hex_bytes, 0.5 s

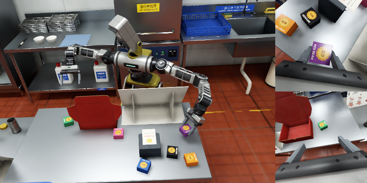R -501 878 1253, 3 71 -71, -100 0 -4, 110. L 242 1002 909, -47 85 -23, -45 0 89, 59. Base. Camera 1867, -3 61 79, 100 5 0

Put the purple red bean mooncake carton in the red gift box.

8008008008008008000004B46264757B17C88378D0800800800
